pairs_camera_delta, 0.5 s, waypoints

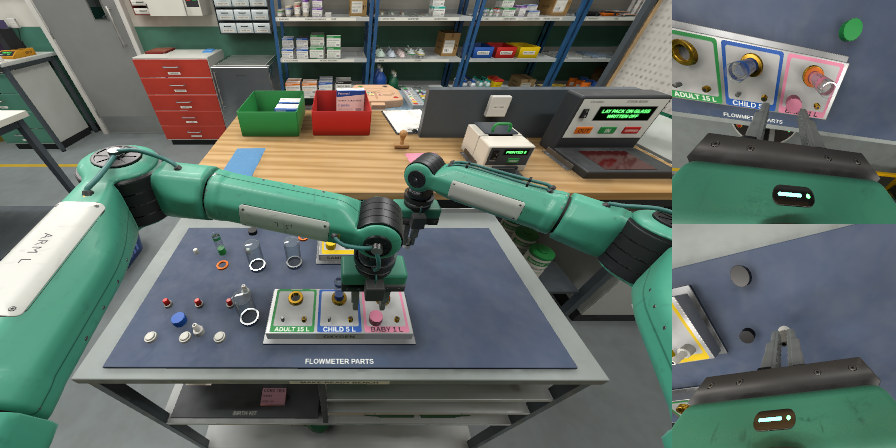R 197 43 725, 0 76 65, 100 1 -1, 10. L 66 160 536, 1 74 67, 100 -1 -1, 42. Base. Head 0 41. Camera 578, 0 -75 -66

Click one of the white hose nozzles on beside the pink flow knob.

R: position x=-54 y=+60 z=-180 rotation rx=+0.1 ry=+0.0 rz=+0.0 grip=-10 | L: position x=-184 y=-34 z=+6 rotation rx=+0.0 ry=-0.4 rz=+0.3 | base forward=+0 left=+0 turn_left=+0.0
